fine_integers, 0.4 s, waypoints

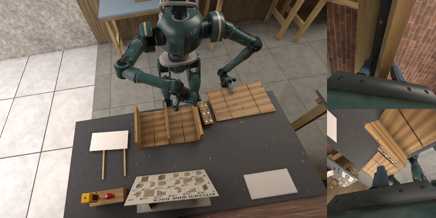R 498 0 266, 3 50 -87, -54 -72 -43, 0. L 310 338 8, 100 2 1, -1 0 100, 44. Base. Camera 962 -174 1105, -49 -1 -87, 13 99 -8
49807,-24,26576,-25166,7512,1597,0,30972,33759,807,11960,12168,12249,4445,0,0,0

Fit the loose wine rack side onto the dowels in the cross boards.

49803,-21,26577,-25166,7511,1599,0,33259,33787,787,11985,12183,12223,4445,-31,1,7
